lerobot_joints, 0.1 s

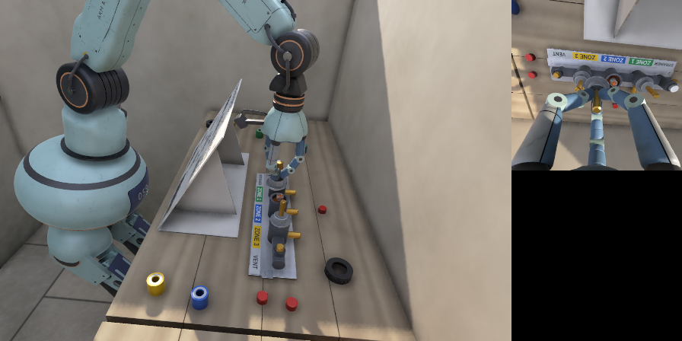R joints 19 15 103 3 53 -86, 426 -151 171, 0 -1 -100, 42 91 -1, 6, tips 0 -11 145, 10 6 146, -9 5 146. Torso joints 234. Base. Camera 370 -713 521, 1 85 -53, 100 4 8
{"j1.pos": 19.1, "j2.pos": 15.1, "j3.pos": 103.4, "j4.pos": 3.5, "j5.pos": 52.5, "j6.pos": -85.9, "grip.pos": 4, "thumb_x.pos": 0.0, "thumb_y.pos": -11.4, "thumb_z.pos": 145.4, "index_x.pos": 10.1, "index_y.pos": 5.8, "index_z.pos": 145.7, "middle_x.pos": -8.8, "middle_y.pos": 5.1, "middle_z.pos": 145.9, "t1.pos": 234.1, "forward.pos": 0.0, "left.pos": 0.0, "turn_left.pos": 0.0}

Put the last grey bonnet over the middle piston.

{"j1.pos": 15.4, "j2.pos": 17.1, "j3.pos": 104.4, "j4.pos": 3.3, "j5.pos": 49.3, "j6.pos": -82.3, "grip.pos": 0, "thumb_x.pos": 0.0, "thumb_y.pos": 1.9, "thumb_z.pos": 137.8, "index_x.pos": -7.5, "index_y.pos": -4.5, "index_z.pos": 133.8, "middle_x.pos": 10.1, "middle_y.pos": -5.0, "middle_z.pos": 133.0, "t1.pos": 234.1, "forward.pos": 0.0, "left.pos": 0.0, "turn_left.pos": 0.0}
